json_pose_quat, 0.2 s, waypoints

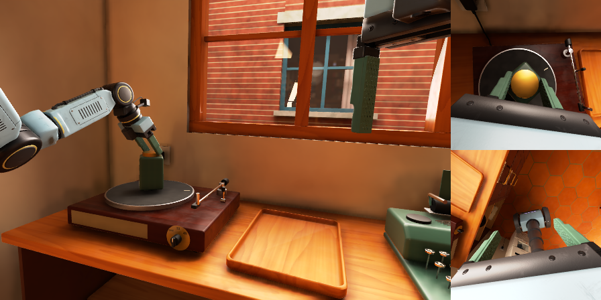R 422 6 352, 0 0 -100, 0 -100 0, 110. L 342 750 228, 52 26 -82, 46 -89 1, 56. Camera 177 -103 354, 45 88 -14, 89 -45 4
{"right": {"position": [0.422, 0.006, 0.352], "rotation": [0.000, -1.000, 0.000, 0.000], "gripper": 0.110}, "left": {"position": [0.342, 0.750, 0.228], "rotation": [0.067, -0.926, -0.226, -0.296], "gripper": 0.056}}

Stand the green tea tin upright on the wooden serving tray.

{"left": {"position": [0.342, 0.751, 0.229], "gripper": 0.016}}
